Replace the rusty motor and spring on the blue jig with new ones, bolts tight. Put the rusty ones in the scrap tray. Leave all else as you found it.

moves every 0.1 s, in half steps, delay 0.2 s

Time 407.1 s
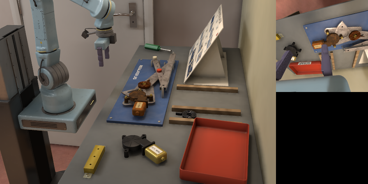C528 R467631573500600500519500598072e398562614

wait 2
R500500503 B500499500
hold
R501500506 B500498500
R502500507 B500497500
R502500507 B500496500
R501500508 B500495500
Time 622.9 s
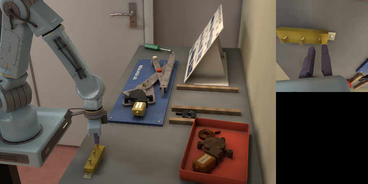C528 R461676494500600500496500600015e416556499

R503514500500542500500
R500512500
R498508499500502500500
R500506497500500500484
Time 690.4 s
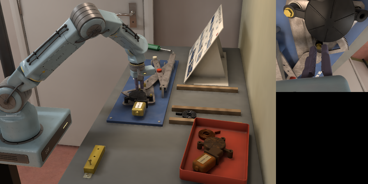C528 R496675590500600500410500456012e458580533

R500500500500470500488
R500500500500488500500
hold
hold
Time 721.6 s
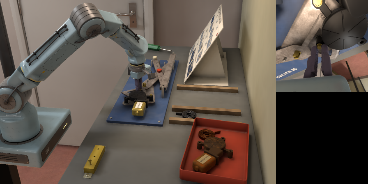C528 R496676590500600500442500418008e457580534

R500500503500532500500e500500500
R499500504500576500500
R501500506500600500500
R503500505500606500500
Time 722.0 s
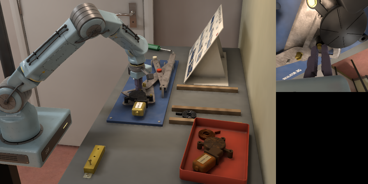C528 R496676590500600500422500437008e457579535

R503500505500608500500
R505502504500610500500
R505502504500612500500
R506502502500612500500
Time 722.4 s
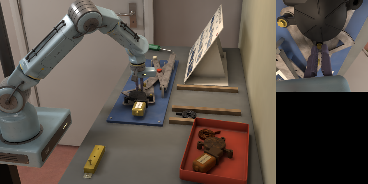C528 R497676591499600500400499503008e455577540

R507502501500610500500
R506500499500596500500
R504500498500578500500
R503500500500542500500
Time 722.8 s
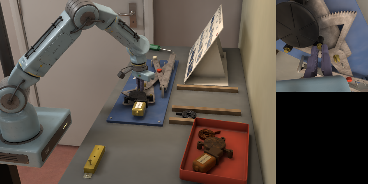C528 R498676592499600500435499576008e451575546

R500500500500514500510
R500500500500502500504
R500500500500488500500
R497500498498450499500
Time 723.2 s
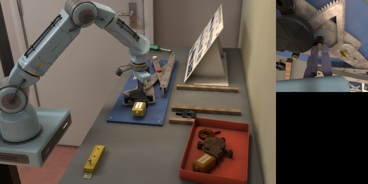C528 R498676592499600500458499591013e450574549

R493500502500412500500
R492500501500398500500
R494502498500394500500e517510465
R495500496500394500500
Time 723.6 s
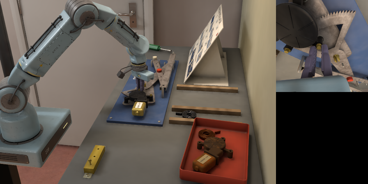C528 R497676592500600500423499563012e451575547

R497500495500394500500
R494500495500394500500
R497500495500396500500
R501500493500396500500
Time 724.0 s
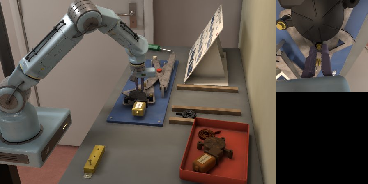C528 R496676591500600500401500488012e454577540

R502500494500402500500
R501500498500432500500
R500500500500466500488
R500502500500486500500
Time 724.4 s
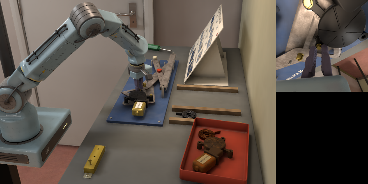C528 R496676590500600500438500422012e457580534

hold
R500500500
hold
hold
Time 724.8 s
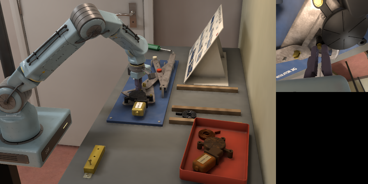C528 R496676590500600500443500418008e458580533

R500500500500510500500
R500500503500550500500
R502500504500588500500e492492517
R502500504500604500500
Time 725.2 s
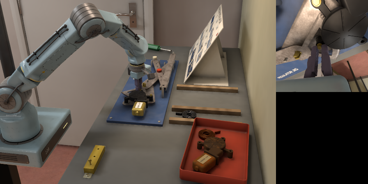C528 R496676590500600500436500423008e458580534

R502500504500608500500
R505500504500610500500
R505500504501612498500
R506500502501612498500
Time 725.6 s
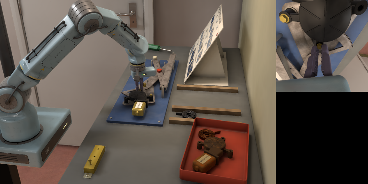C528 R497676591500600500400500491008e455578539

R504500501500610500500
R506500499500604500500
R504500498500590500500
R503500500500564500500
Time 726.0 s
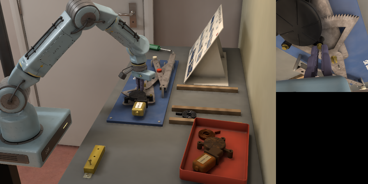C528 R498676592499600500427500568008e452575546

R501500498500530500500
R500500500500508500510
R500500500501500498504
R497500500500474500500
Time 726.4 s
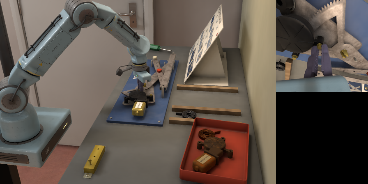C528 R498676591499600500458500591008e450574550

R496500499500432500500
R493500502500404500500
R493500499500396500500e516510467
R494500498500394500500
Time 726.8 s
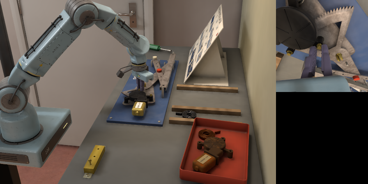C528 R498676592500600500424500565012e451575546

R495500496500396500500
R494500495500396500500
R497500495500394500500
R499500494500394500500
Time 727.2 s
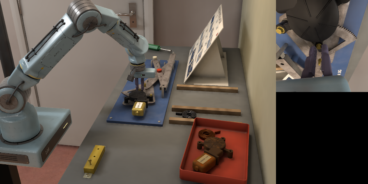C528 R496676591499600500400499500012e454577541

R501500496500394500500
R501502496500414500500
R502500497500448500500
R501500498500474500488
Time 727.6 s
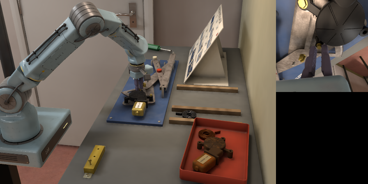C528 R496676590500600500434500425012e457580534

hold
hold
hold
hold
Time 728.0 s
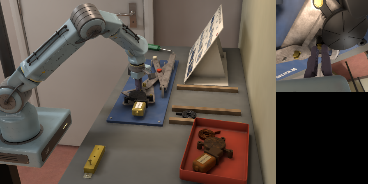C528 R496676590500600500443500418008e458580533

hold
hold
hold
R500500503502546501500e499498504
R499500504502590501500
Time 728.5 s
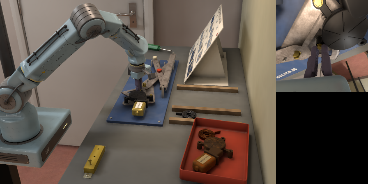C528 R496676590500600500443500418008e458580533

R501502506500606500500
R501502506500608500500
R503502505500608500500
R503502505500610500500
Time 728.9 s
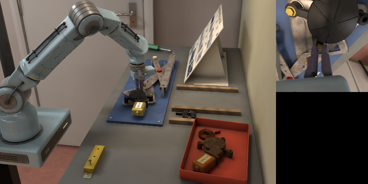C528 R497676591500600500402500479008e455577539

R505502504500610500500
R506502502500612500500
R506502502500606500500e490494523
R506502499500592500500
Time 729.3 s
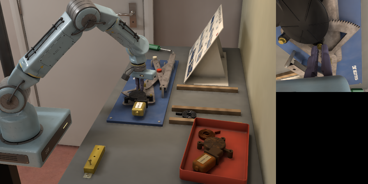C528 R497676591499600500413500550008e453576544

R503500500500566500500
R503500500500532500500
R502500501500508500510
R500500500500500500504
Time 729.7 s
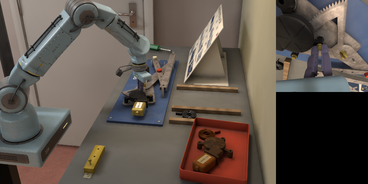C528 R498676591499600500457500590008e451574548

R499500502500480500500
R496500499500438500500
R495502496500406500500
R494500498500396500500
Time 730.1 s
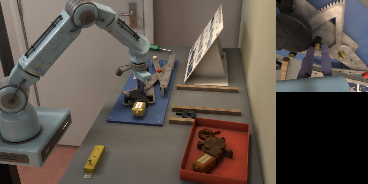C528 R498676592499600500447500585018e451575549

R494500498500392500500
R494500495501394498500
R495500496500394500500
R497500495500394500500
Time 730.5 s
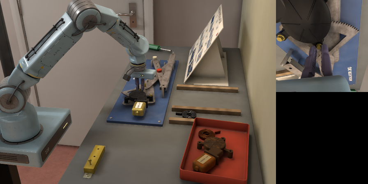C528 R497676591499600500403499522012e453576543

R499500494500394500500
R501500493500396500500
R501500496500410500500e515516471
R501500498500444500500
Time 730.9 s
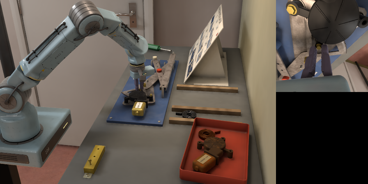C528 R496676590499600500416500445012e456578537

R500502500500472500488
R500500500
hold
hold
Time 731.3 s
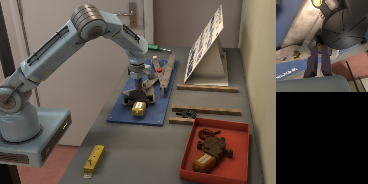C528 R496676590500600500443500418008e458581533

hold
hold
R500500500500518500500
R500500503500556500500
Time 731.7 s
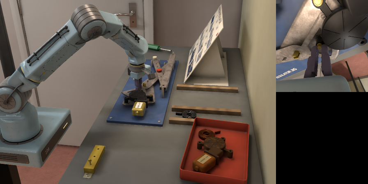C528 R496676590500600500443500418008e458581533

R500500503500568500500
R502500501500540500500
hold
hold
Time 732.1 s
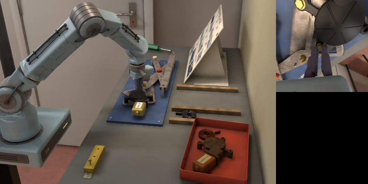C528 R496676591500600500418500443008e457579535

R502500501500548500500
R503500502500588500500
R502500501500568500500
R502500501500526500500
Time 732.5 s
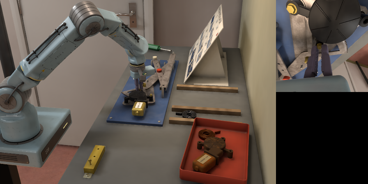C528 R496676591499600500404499473008e456578538

R500500500
hold
R500500500498506499500
R502500501500534500500
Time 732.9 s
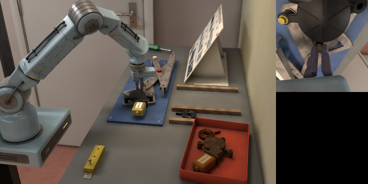C528 R497676591499600500401499484008e455578539

R503500502500562500500
R503500502500550500500
R502500501500520500500
hold
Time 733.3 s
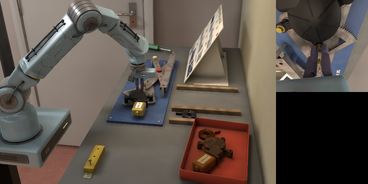C528 R497676591499600500401499512009e454577540

hold
R500500500500502500510
hold
R500498500
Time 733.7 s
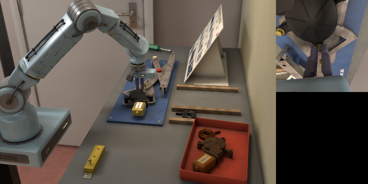C528 R497676591499600500401499516012e454577541

R500494500
R500482500
R498462499500500500492
R492454478500506500496
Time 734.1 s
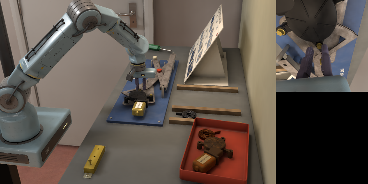C528 R497675591499600500401499517019e454576541

R478466437500522500500
R468486404500534500500e456456446
R465496392500538500500e455460444
R464498393500536500500e453464450
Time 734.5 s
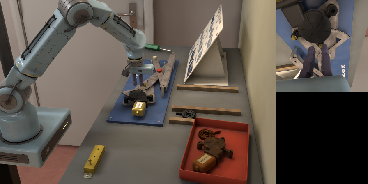C528 R494668582500600500404500527015e448570537

R463500392499538502500e452466455
R464500393499538502500e454470459
R464500393500538500500
R463500392500538500500
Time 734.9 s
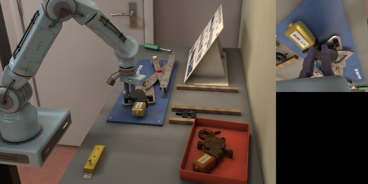C528 R486667559500600500416499554015e437562526

R463500392500536500500
R465500392499536502500
R464500393499538502500
R464500393500538500500
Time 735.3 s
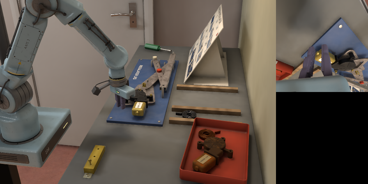C528 R477667532500600500437499577015e425555516

R466500394500536500500
R464500393499538502500
R464500393499538502500
R464500393500536500500
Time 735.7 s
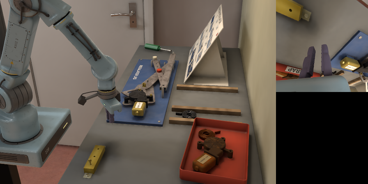C528 R470667511500600501458499591015e418553511

R464502390498538499500
R464506393498540499500
R467516403500538500500
R473528421500528500500
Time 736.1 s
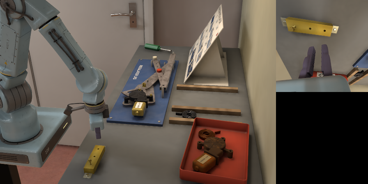C528 R462668488500600500487500599015e413553504

R486536453499514502500
R495532481
hold
R500504500
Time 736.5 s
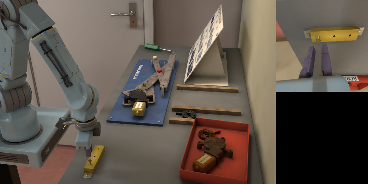C528 R457674474499600501504499600015e413556495

hold
hold
R500506500500526500500
R503510500500552500500
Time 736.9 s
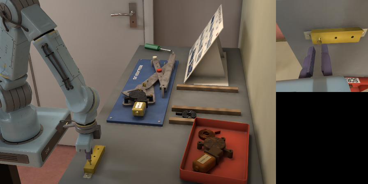C528 R457675473499600500504500600015e415557494

R504514498500566500500
R503514500500568500500
R503514500500544500500
R501512498
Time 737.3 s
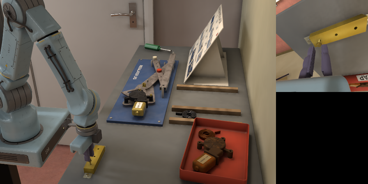C528 R457678473499600500542500591015e418558495

R497510498
R497506498500500500484
hold
hold
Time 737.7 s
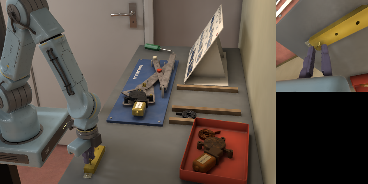C528 R457680473499600501553500585015e421559495

hold
hold
hold
hold
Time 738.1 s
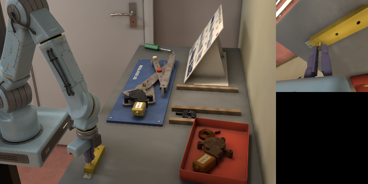C528 R457680473499600500553500585008e421559495

hold
R500480500e480490502
R500456503
R503428515
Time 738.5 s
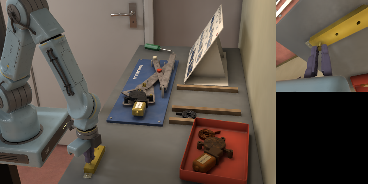C528 R457680473499600501553500585008e421559495

R510412533500496500500
R515428562500474500500
R521458587500452500500
R527484602500446500500
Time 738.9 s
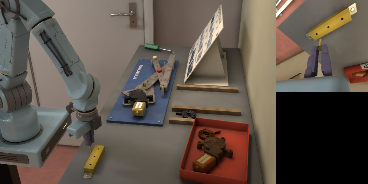C528 R459663478500600500550500587008e412553503

R526496609502448501500
R527500612502448501500
R527500612500450500500
R527500612501450498500
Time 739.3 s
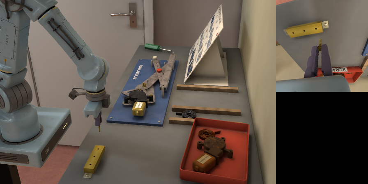C528 R465660504499600500507500600008e410550514

R527500612501450498500
R528500611500450500500
R528500611500450500500
R528502611502450501500
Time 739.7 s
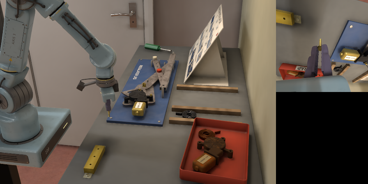C528 R470660525500600500474500597008e413550519

R528500611502452501500
R527500612501450498500
R525502611501450498500
R526506604500450500500
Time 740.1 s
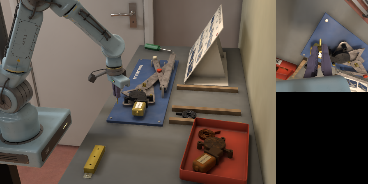C528 R476660550499600500439500580008e421553524

R524512595500452500500
R515520568500470500500
R509526535501490498500e534522509
R505520514e520512500
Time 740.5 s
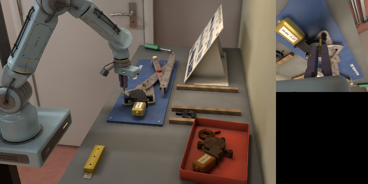C528 R481663573499600499415500552008e434559532

hold
hold
hold
hold
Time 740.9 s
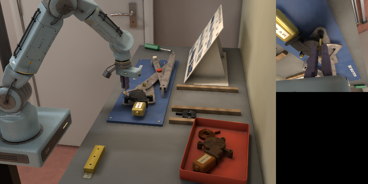C528 R482665575500600500414500551008e436561532

hold
R500504500
R501510498
R500512497
R498510499
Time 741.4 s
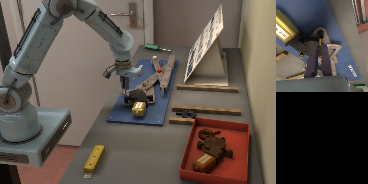C528 R482666574500600500414500552008e436561532

R500512500
R500512500
R500508500
hold
